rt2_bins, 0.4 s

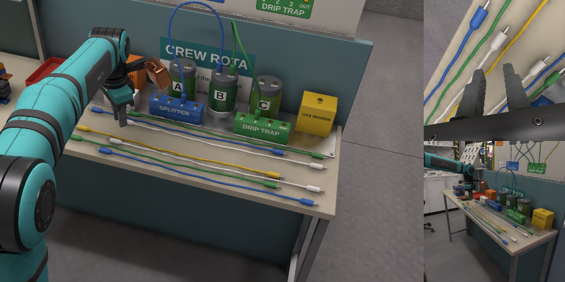R 701 253 92, 5 -3 -100, 50 86 0, 23. Camera -41 -331 860, 69 29 -67, 45 -89 7

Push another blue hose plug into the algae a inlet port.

0 160 188 116 137 140 40 201
